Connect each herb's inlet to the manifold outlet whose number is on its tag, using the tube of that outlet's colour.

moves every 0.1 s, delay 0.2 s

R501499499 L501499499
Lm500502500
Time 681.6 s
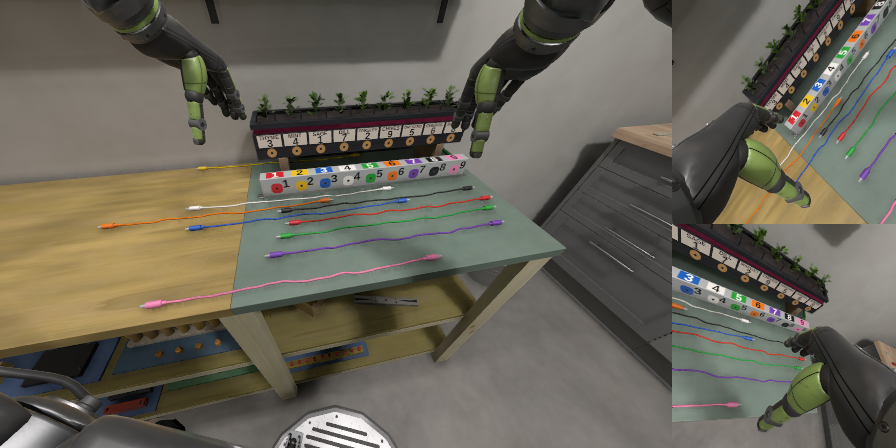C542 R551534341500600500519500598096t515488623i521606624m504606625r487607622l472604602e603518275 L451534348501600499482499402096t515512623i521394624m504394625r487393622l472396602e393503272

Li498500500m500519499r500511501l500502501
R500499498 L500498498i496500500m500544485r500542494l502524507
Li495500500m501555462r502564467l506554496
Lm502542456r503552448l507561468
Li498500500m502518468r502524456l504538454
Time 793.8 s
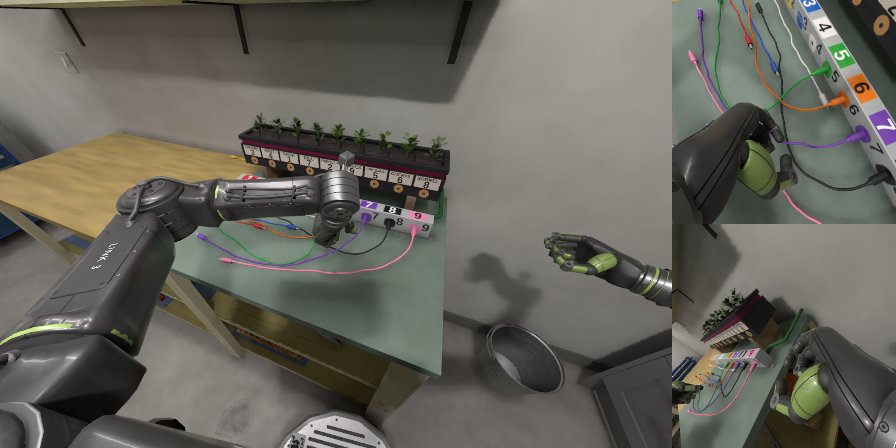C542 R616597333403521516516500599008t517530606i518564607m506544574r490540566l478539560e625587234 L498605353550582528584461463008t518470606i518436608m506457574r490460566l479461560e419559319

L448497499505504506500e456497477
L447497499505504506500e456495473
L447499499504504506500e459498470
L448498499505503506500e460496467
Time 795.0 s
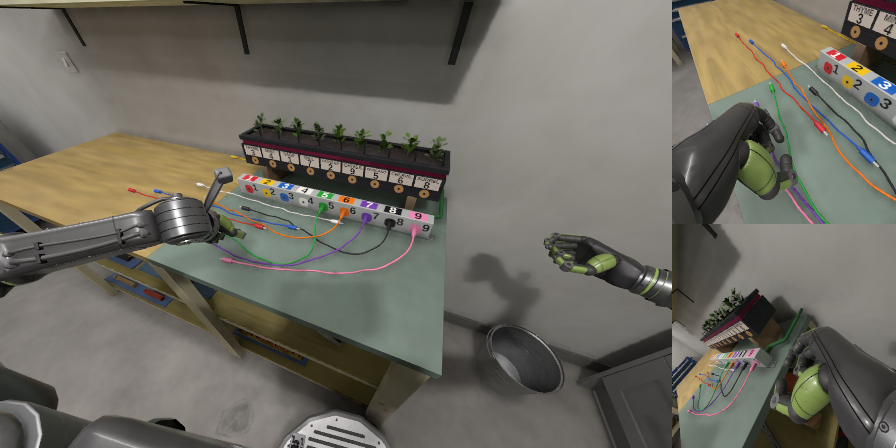C542 R617597333403521516516500599008t517530606i518564607m506544574r490540566l478539560e626587234 L430602353534586539583493444008t518470606i518436608m506457574r490460566l479461560e372556272

L480499499
L492499499
hold
hold
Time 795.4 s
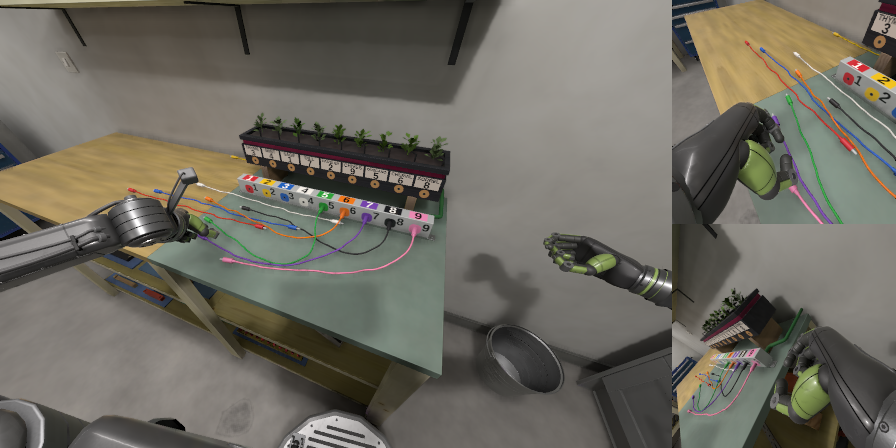C542 R617597333403521516516500599008t517530606i518564607m506544574r490540566l478539560e626587235 L418602353534585540583493444008t518470606i518436608m506457574r490460566l479461560e369555264

hold
hold
hold
L500500499
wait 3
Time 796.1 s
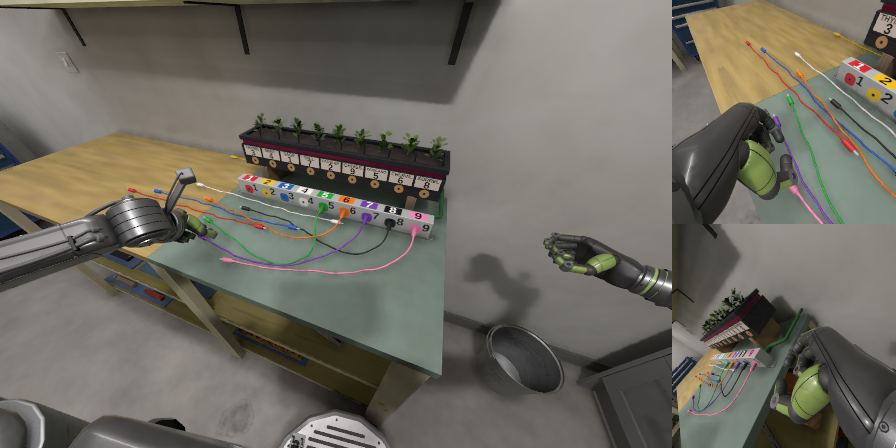C542 R616597333403521516516500599008t517530606i518564607m506544574r490540566l478539560e626587234 L418602353534585540583493444008t518470606i518436608m506457574r490460566l479461560e369555264

B500501499
B499505497
B498511494
B497517491
L496500499500500500500 B496523488
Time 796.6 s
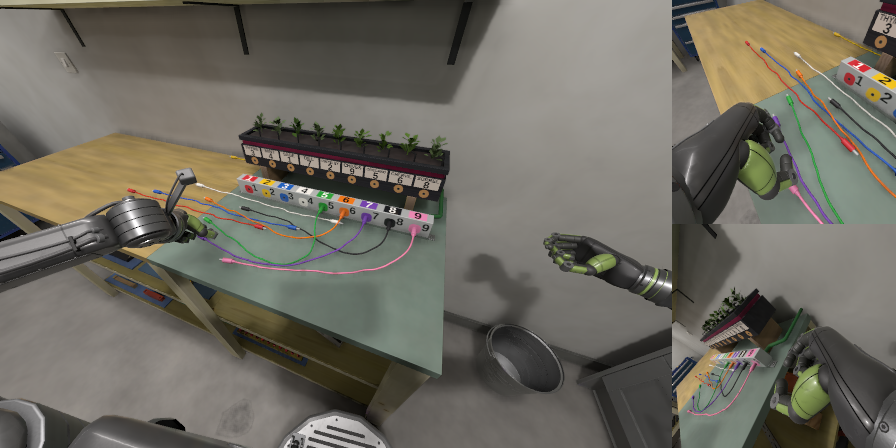C542 R616597333403520516516500599008t517530606i518564607m506544574r490540566l478539560e624587234 L418602352533585540583494444008t518470606i518436608m506457574r490460566l479461560e368555265

B495529485
B494534481
B494539478
B493543476
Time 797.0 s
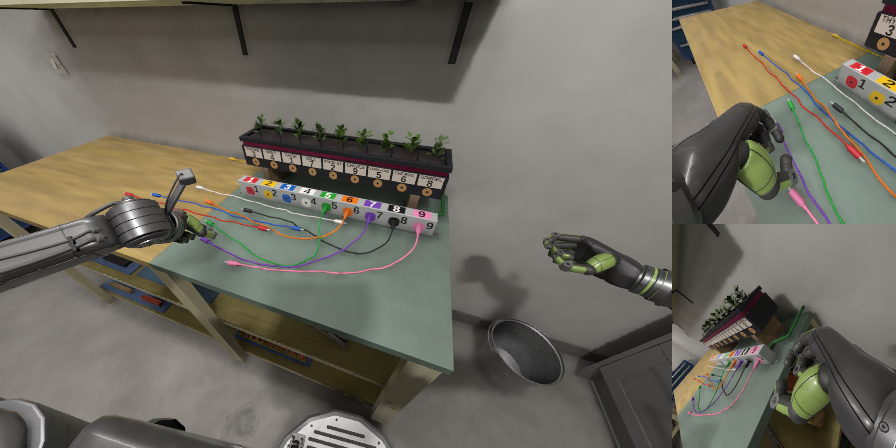C542 R616597333403521516516500599008t517530606i518564607m506544574r490540566l478539560e623587233 L417602352533586540583494444008t518470606i518436608m506457574r490460566l479461560e367555265

B492548474
B492551472
B492556469
L499500500 B491560467
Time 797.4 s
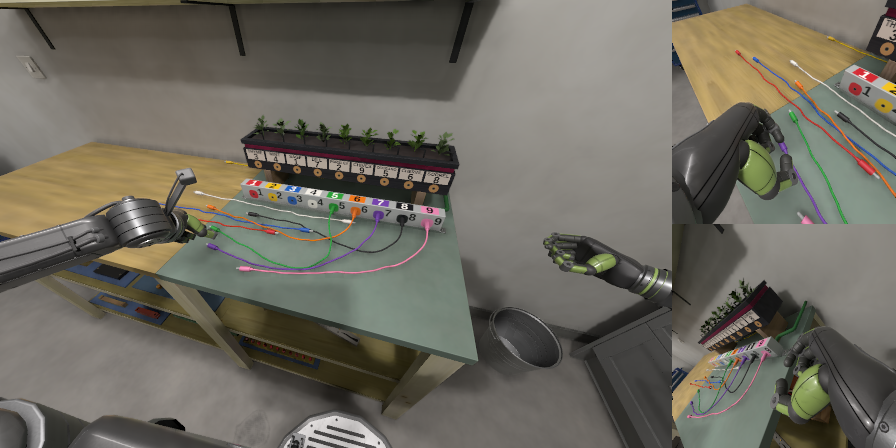C542 R616597333403521516516500599008t517530606i518564607m506544574r490540566l478539560e623587233 L418602353533586540583494444008t518470606i518436608m506457574r490460566l479461560e366555266

B491562466
B490564464
B490566463
B490568463
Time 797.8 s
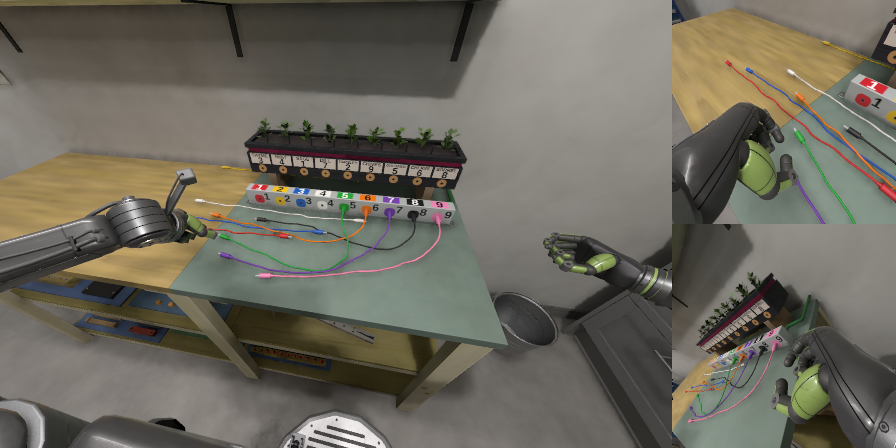C542 R616597333403521516516500599008t517530606i518564607m506544574r490540566l478539560e622587233 L418602353533585540583494444008t518470606i518436608m506457574r490460566l479461560e366555267

B490570462
B490569461
B490570461
B490570462
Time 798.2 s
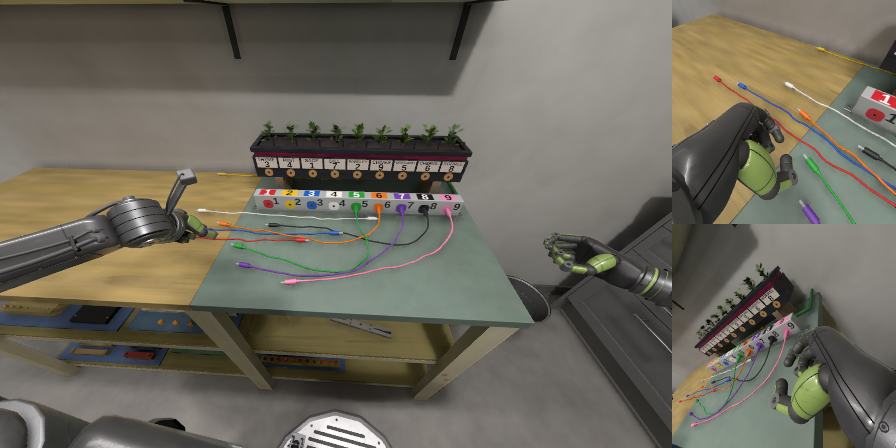C542 R617597333403521516516500599008t517530606i518564607m506544574r490540566l478539560e622587233 L418602353533585540583494444008t518470606i518436608m506457574r490460566l479461560e366555267

B490569462
B490567463
B490566463
B490564464
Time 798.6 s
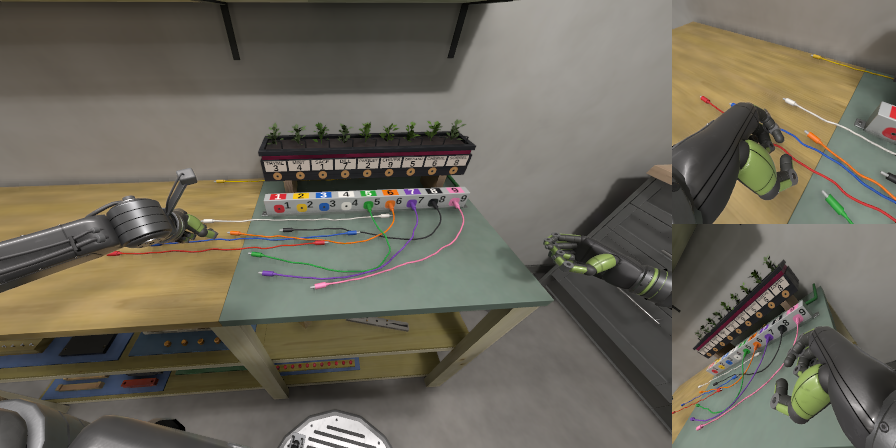C542 R617597333403521516516500599008t517530606i518564607m506544574r490540566l478539560e623587233 L418602353533585540583494444008t518470606i518436608m506457574r490460566l479461560e367555267

B491561467
B491559468
B492554470
B492550472
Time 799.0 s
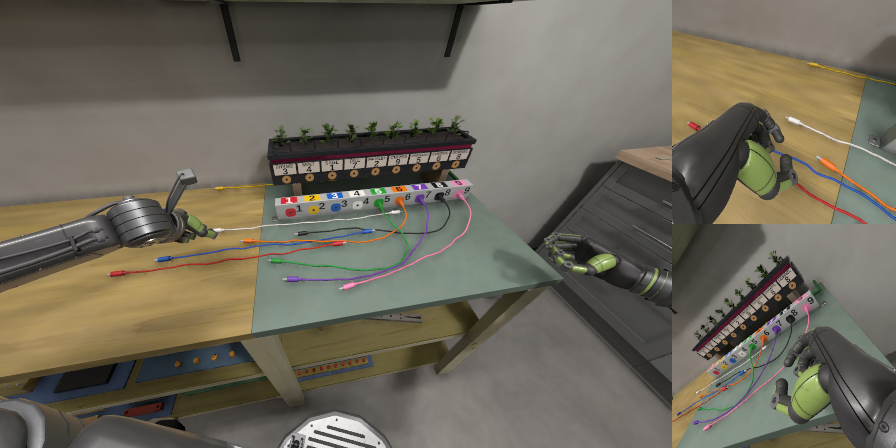C542 R617597333403521516516500599008t517530606i518564607m506544574r490540566l478539560e623587233 L418602353533585540583494444008t518470606i518436608m506457574r490460566l479461560e367555266

B493546475
B493541477
B494536480
B495532482
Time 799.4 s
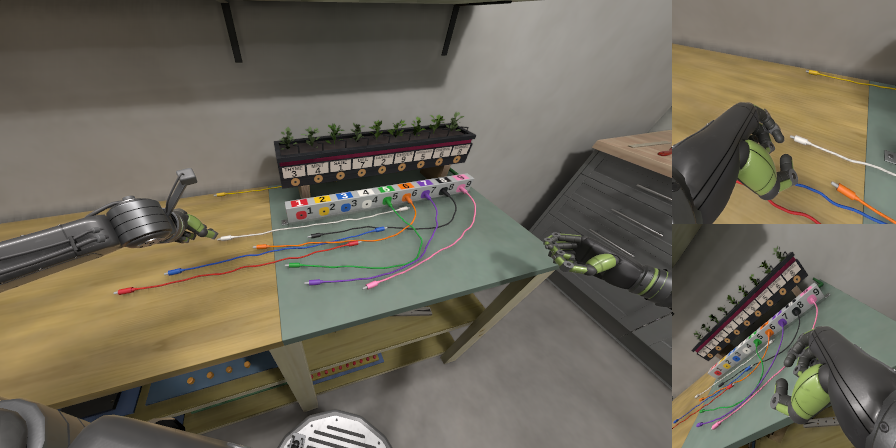C542 R617596333403521516516500599008t517530606i518564607m506544574r490540566l478539560e624587233 L418602353534585540583493444008t518470606i518436608m506457574r490460566l479461560e368555266

B496526486
B496520489
B497515492
B498510494
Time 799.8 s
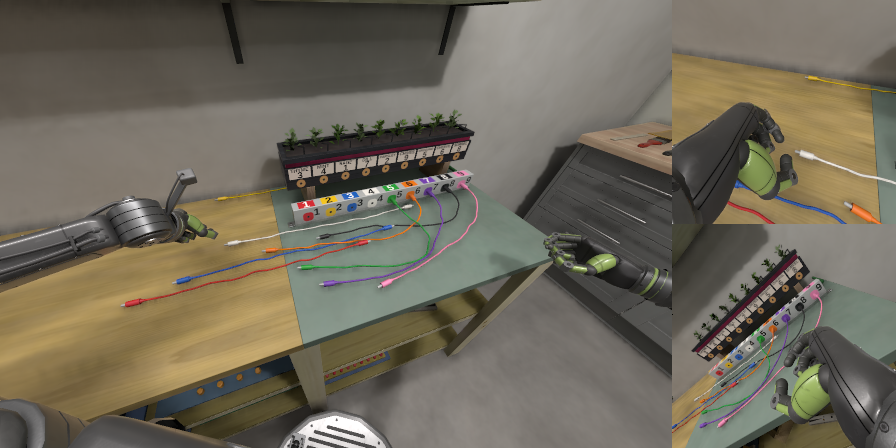C542 R617596333403521516516500599008t517530606i518564607m506544574r490540566l478539560e626587234 L418603353534585540583493444008t518470606i518436608m506457574r490460566l479461560e369555265

hold
hold
hold
hold
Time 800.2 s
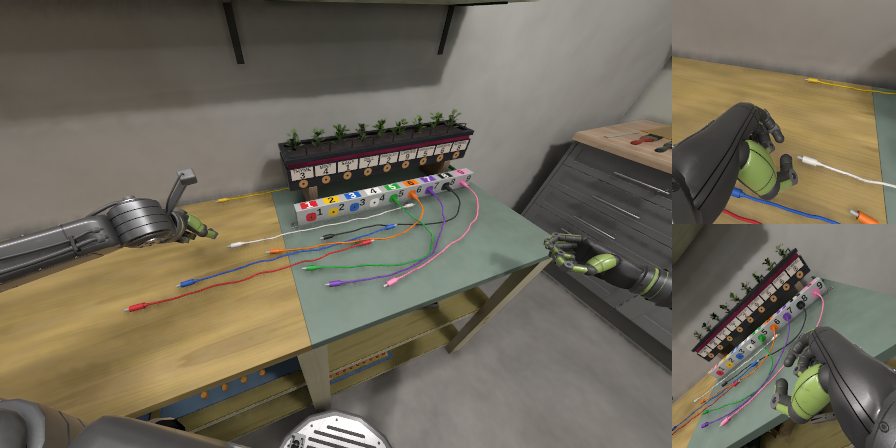C542 R617596333403521516516500599008t517530606i518564607m506544574r490540566l478539560e627587234 L418602353534585540583493444008t518470606i518436608m506457574r490460566l479461560e370555265

hold
hold
L487497497t500502501i500499500
L474494496
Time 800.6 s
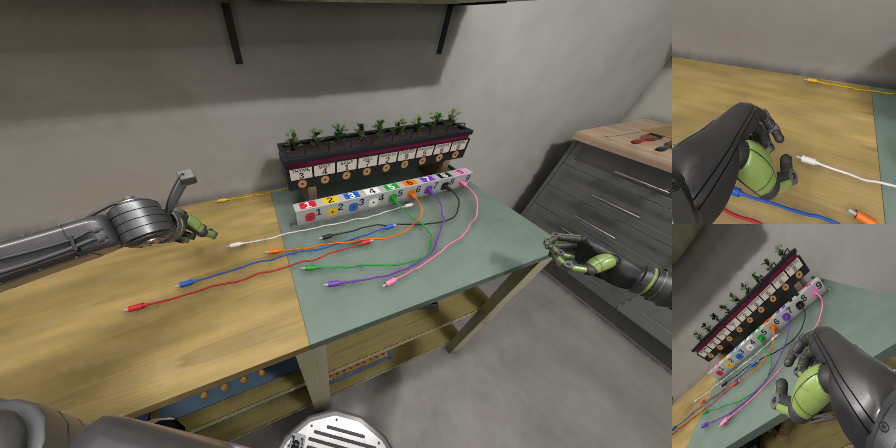C542 R616597333403521516516500599008t517530606i518564607m506544574r490540566l478539560e626587234 L418602353533586540583494444008t518470606i518436608m506457574r490460566l479461560e369555264

L462491500
L456491507t500501500
L458493521500499500500
L466495536
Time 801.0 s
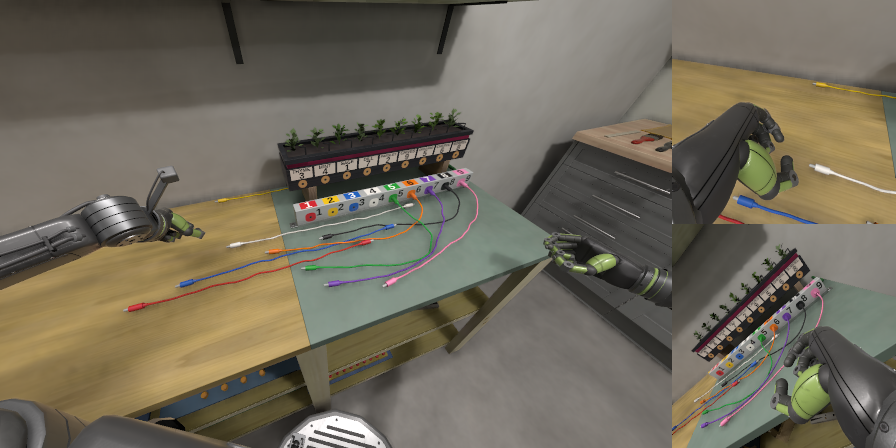C542 R616597333403521516516500599008t517530606i518564607m506544574r490540566l478539560e626587235 L405600353533585540583494444011t518471607i518435608m506456574r490460566l479461560e367554255

L473497546
L477498549501499501500
L480499549
L482501549
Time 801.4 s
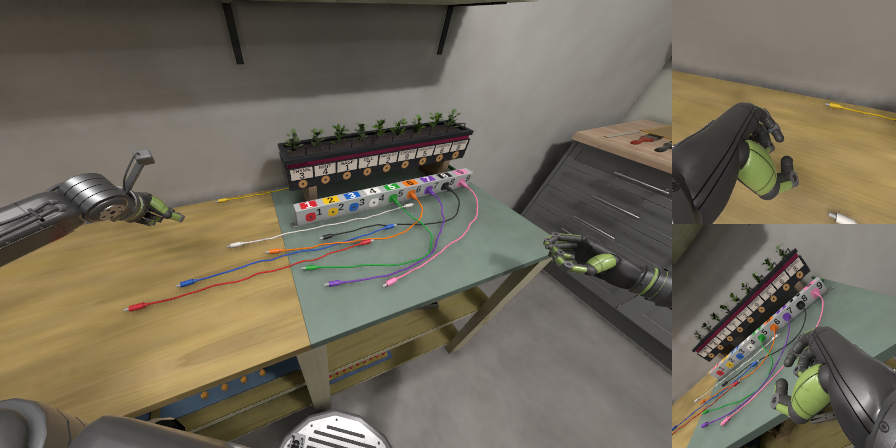C542 R617597333403521516516500599008t517530606i518564607m506544574r490540566l478539560e626587234 L391598369533586540583493445011t518472607i518435608m506456574r490460566l479461560e370555265

L483506548500499500500
L484513547e520503542
L488526538
L493536527501499501500
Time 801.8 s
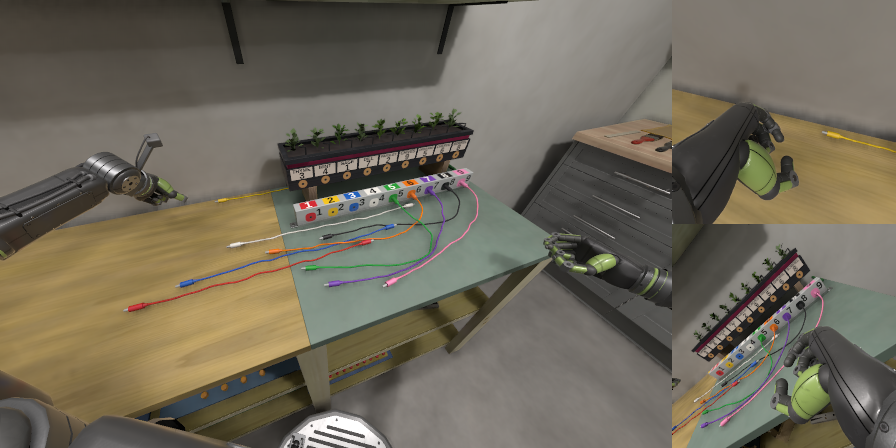C542 R617597333403521516516500599008t517530606i518564607m506544574r490540566l478539560e626587234 L382601390533586540584493446011t518472607i518435608m506456574r490460566l479461560e377557284

L505541522
L517537523
L527524528
L530509532
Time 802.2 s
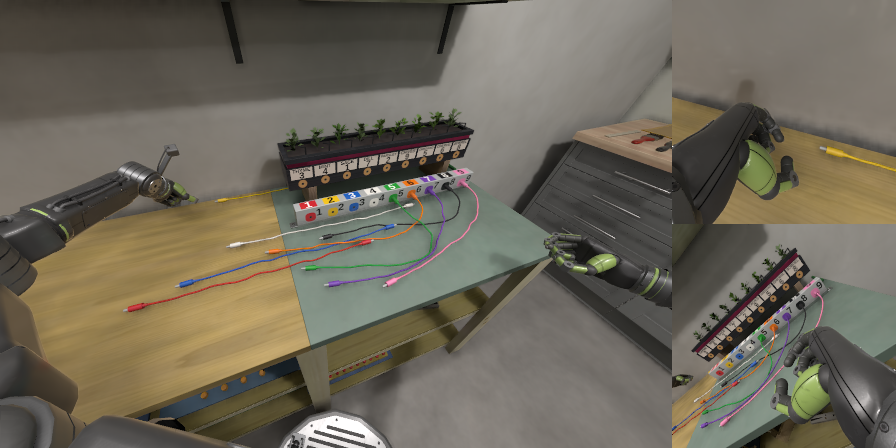C542 R617597333403521516516500599008t517530606i518564607m506544574r490540566l478539560e626587234 L381616403532586541584494446011t518472607i518435608m506456574r490460566l479461560e386563296

L526501528
L519499519
L509498509
hold
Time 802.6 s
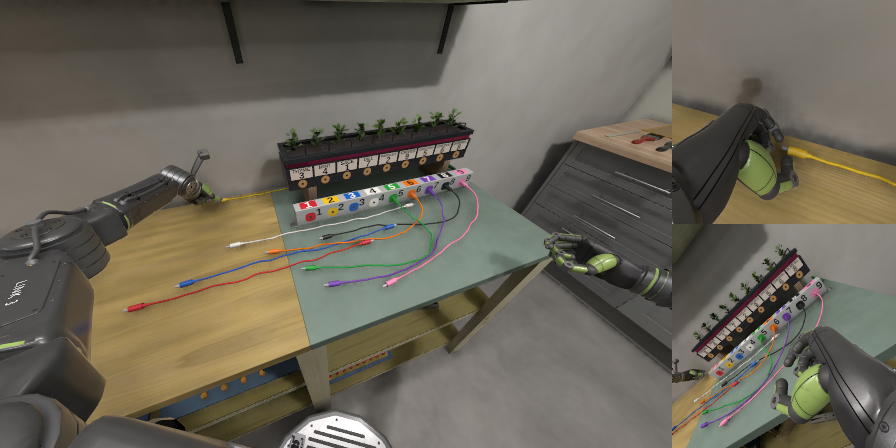C542 R616597333403521516516500599008t517530606i518564607m506544574r490540566l478539560e626587233 L392621415532586541584494446011t518472607i518435608m506456574r490460566l479461560e398566307

hold
hold
L499504499500508500500
L498509499500515500500
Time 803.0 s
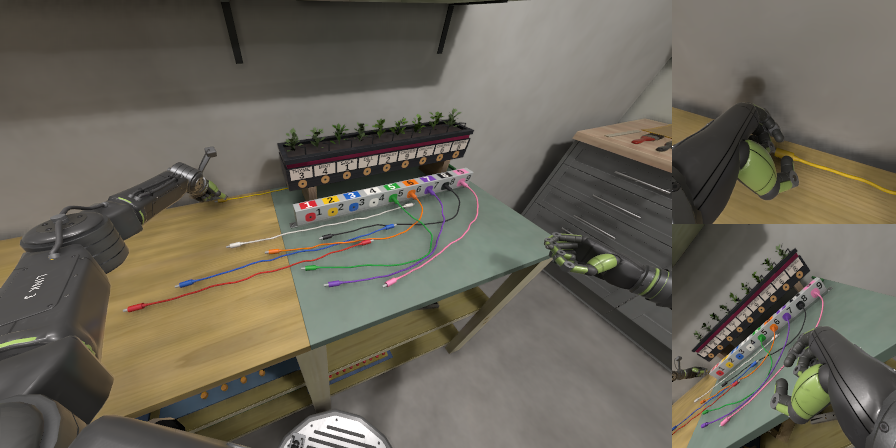C542 R616597333403521516516500599008t517530606i518564607m506544574r490540566l478539560e626587234 L394621417532586541584495446011t518472607i518435608m506456574r490460566l479461560e400566308

L497512499500516500500
L498513499500513500500
L499514499500508500500i500499500
L500515500
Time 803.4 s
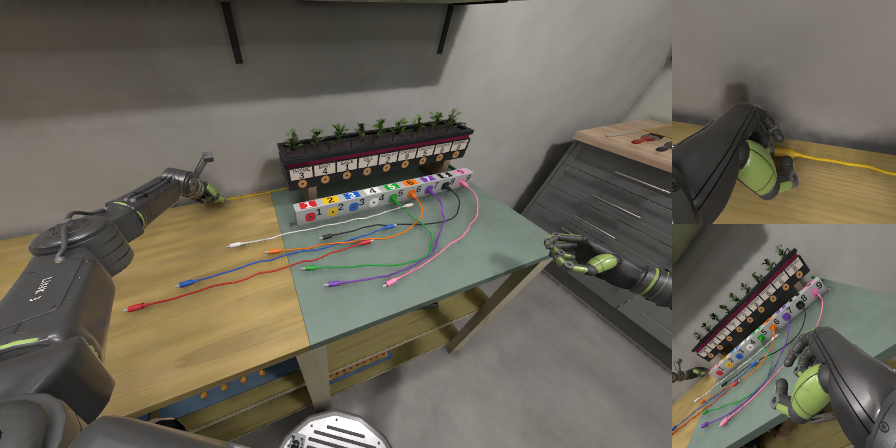C542 R616597333403521516516500599008t517530606i518564607m506544574r490540566l478539560e626587234 L393625417539586534572495431010t518472607i518436608m506456574r490460566l479461560e402570309

L500510501i500497500
L500505500
Li499495501
Li499495502
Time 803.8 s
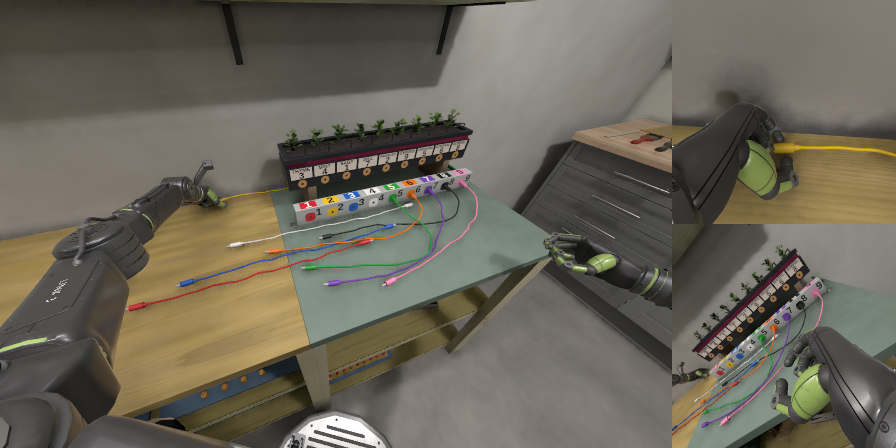C542 R616597333403520516516500599008t517530606i518564607m506544574r490540566l478539560e625587235 L392628418539585534570496428010t518472607i518438607m506457574r490460566l479461560e403572311

Lt500495500i500502502
L500503500i500503501
Li500504501
L502502499t500499500i500500501
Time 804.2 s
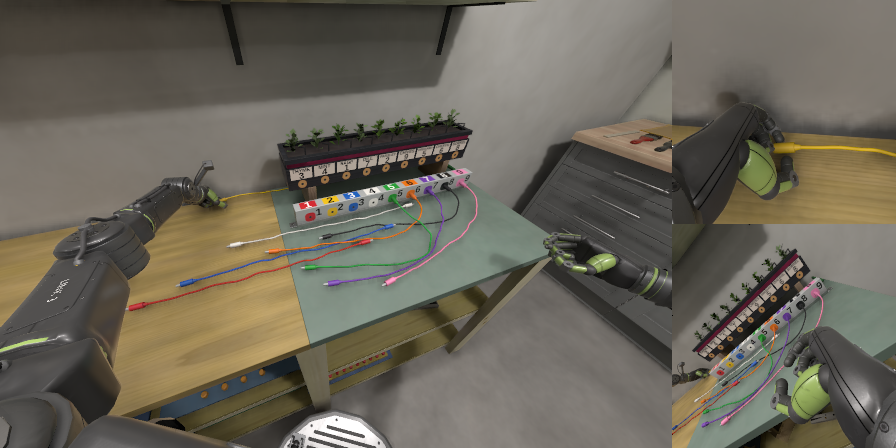C542 R616597333403521516516500599008t517530606i518564607m506544574r490540566l478539560e625587235 L392628418539585534570496429005t518469607i518440607m506457574r490460566l479461560e404572311

Lt500498498i500502499m500500499r500500499l500500499
L502501499t501494496i501505497m500500497r500500497l500500497
L502500499t501491495i502507496l501500497
Li501506497m500500497r500500497
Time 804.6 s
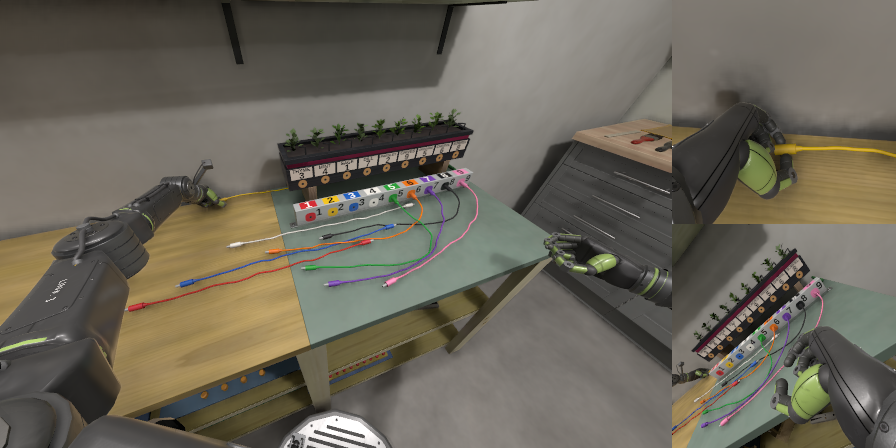C542 R616597333403521516516500599008t517530606i518564607m506544574r490540566l478539560e626587235 L392628418540586533570496428004t518468606i518441607m506457573r490460566l478461559e404572310

Lt500491496i501508497m500500497r500500497l501499498
Lm500500497l500500498
Lt500492497m500500497r500500497l500500498
R499499498 L499498497m500500497r500500497l500500498
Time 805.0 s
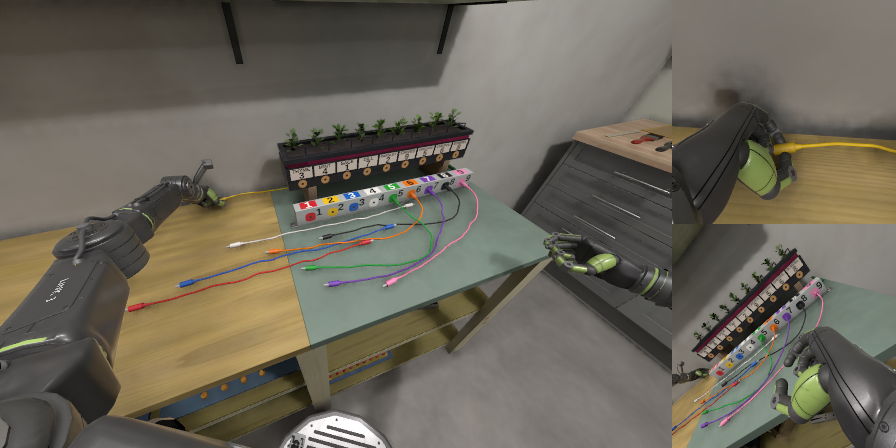C542 R616597333403521516516500599008t517530606i518564607m506544574r490540566l478539560e626587234 L393628417540586533569495428002t518466606i519442606m506457569r490460562l479460556e404572310

R495499493 L493495494
R491499487e499505485 L485491490m500500497r500499497l500499498
R490498484e499505483 L482489488
R492499485e499504485 L484490489
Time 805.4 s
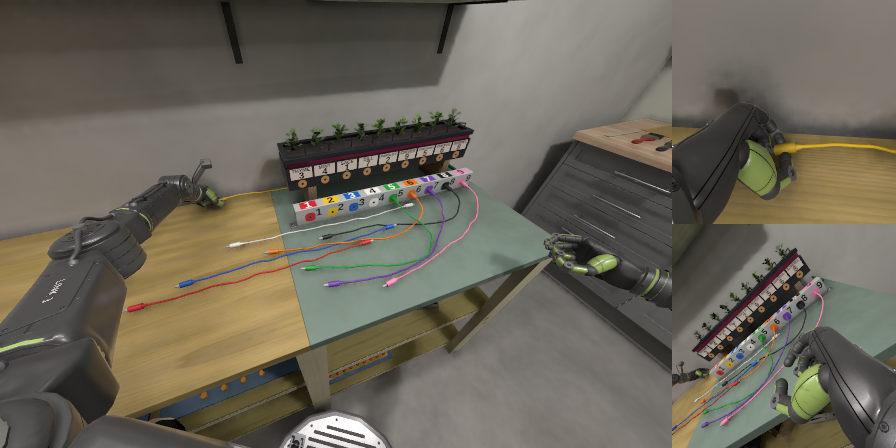C542 R615597331403521516516500599008t517530606i518564607m506544574r490540566l478539560e626588230 L391627416540586532569494428002t518466606i518442607m506457566r491460559l479460553e400571307

R495499491 L491494493m500499498r499499499l500499499
hold
hold
Lr500498499l500500499
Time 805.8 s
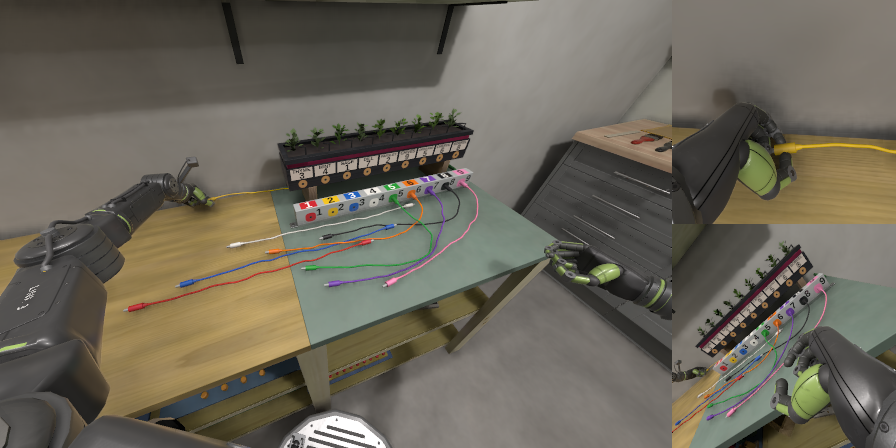C542 R613597327404521516516500599008t517530606i518564607m506544574r490540566l478539560e626588226 L385624413540586532569494428002t518466606i518442607m506456563r490459557l478459552e397570305

L500498499
hold
R500498498
R501499498 L500497499
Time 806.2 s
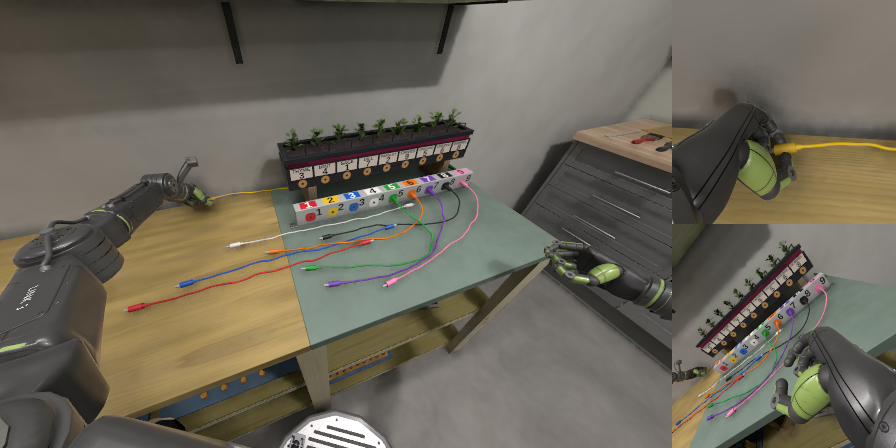C542 R613597327403521516516500599008t517530606i518564607m506544574r490540566l478539560e626588226 L385624413540586532569494428002t518466606i518442607m506455563r490457556l478458551e397570305

R500499498
hold
hold
hold
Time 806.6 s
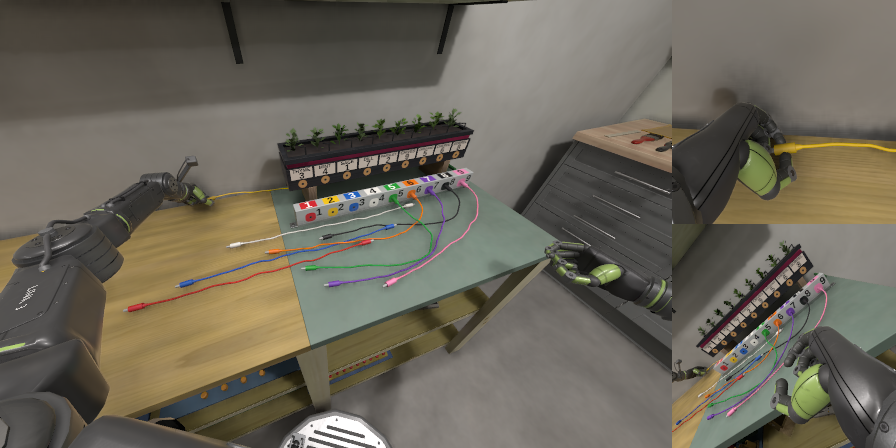C542 R613597326403521516516500599008t517530606i518564607m506544574r490540566l478539560e626588225 L385624413540586532569494428002t518466606i518442607m506455563r490457556l478458551e397569305

B500499502
B501495509
B501490520
R502500499 B502485531
L502497498501500500500 B502480540
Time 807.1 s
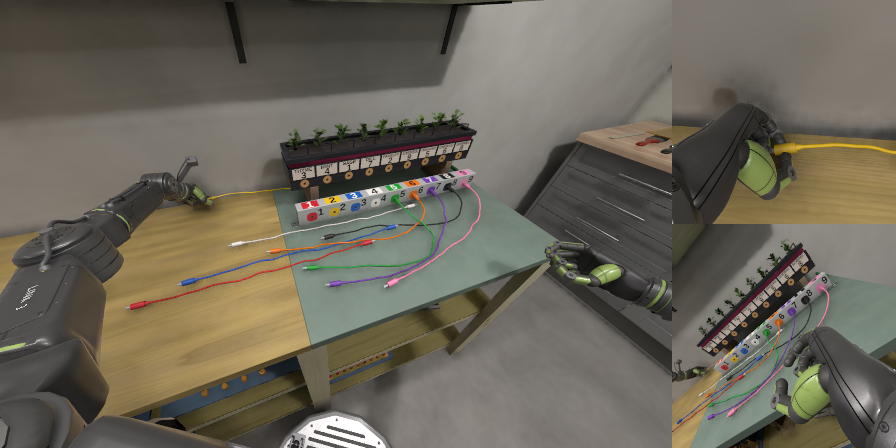C542 R613596326404521516516500599008t517530606i518564607m506544574r490540566l478539560e627588225 L386624413541586532569494428002t518466606i518442607m506455563r490457556l478458551e398569305

B503475548
B504472556
B505469564
B505466569
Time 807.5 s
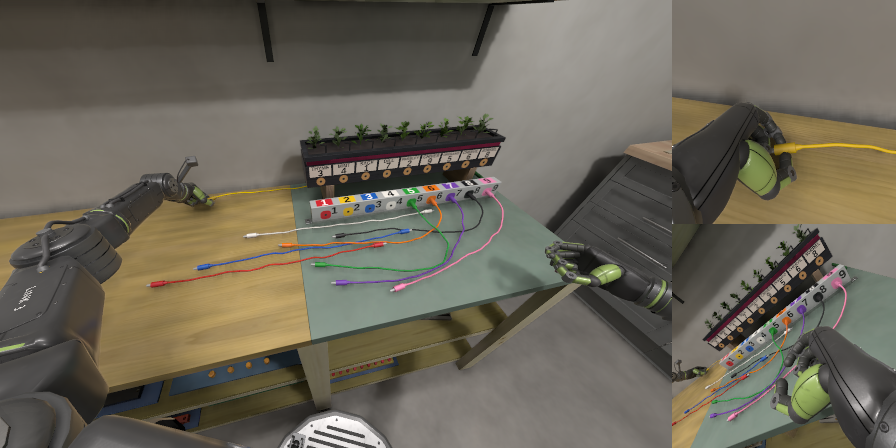C542 R613597326403521516516500599008t517530606i518564607m506544574r490540566l478539560e626588226 L386624413541585533569495428002t518466606i518442607m506455563r490457556l478458551e397570305

B505464573
B506462577
B507461579
B507461579
